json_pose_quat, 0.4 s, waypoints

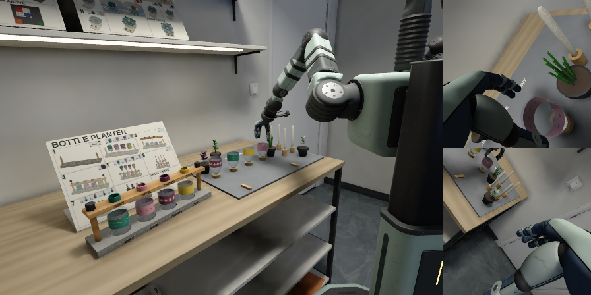R 388 -237 1132, 1 0 -100, 64 76 1, 81, tips 13 -10 103, 18 89 104, 3 90 105, -11 90 102. L 508 338 929, 0 0 -100, -86 -51 0, 69, tips 13 2 105, 20 -80 105, 5 -80 105, -8 -34 56. Base. Camera -638 518 1218, 96 3 -28, 1 -100 -5
{"right": {"position": [0.388, -0.237, 1.132], "rotation": [0.003, 0.343, 0.939, 0.002], "gripper": 0.081, "thumb": [0.013, -0.010, 0.103], "index": [0.018, 0.089, 0.104], "middle": [0.003, 0.090, 0.105], "ring": [-0.011, 0.090, 0.102]}, "left": {"position": [0.508, 0.338, 0.929], "rotation": [0.000, -0.868, 0.496, 0.001], "gripper": 0.069, "thumb": [0.013, 0.002, 0.105], "index": [0.020, -0.080, 0.105], "middle": [0.005, -0.080, 0.105], "ring": [-0.008, -0.034, 0.056]}, "base": [0.000, 0.000, 0.000]}

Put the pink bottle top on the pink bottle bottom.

{"right": {"position": [0.389, -0.236, 1.132], "rotation": [0.004, 0.343, 0.939, 0.002]}, "left": {"position": [0.509, 0.339, 0.899], "rotation": [0.000, -0.869, 0.495, 0.002], "gripper": 0.055, "thumb": [0.013, -0.005, 0.105], "index": [0.020, -0.072, 0.105], "middle": [0.005, -0.072, 0.105], "ring": [-0.008, -0.033, 0.056]}}
